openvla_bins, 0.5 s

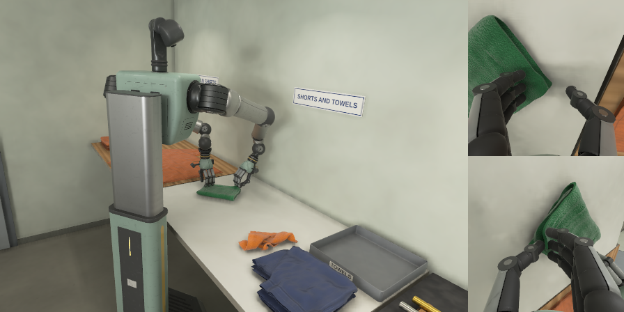R 32 163 1735, -47 88 1, -73 -38 -56, 3, tips 0 -11 145, 23 9 147, 0 10 147, -23 9 146. L -169 152 1793, -1 97 26, -55 -22 80, 67, tips 0 43 145, 23 -42 147, 0 -41 146, -23 -42 147. Base. Camera 722, 5 -95 -30

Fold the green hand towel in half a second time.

126 126 125 124 126 134 47 128 119 128 128 138 128 128 138 129 128 138 128 128 128 128 128 128 128 136 128 128 128 128 128 128 128 128 128 128 128 128 128 128 128
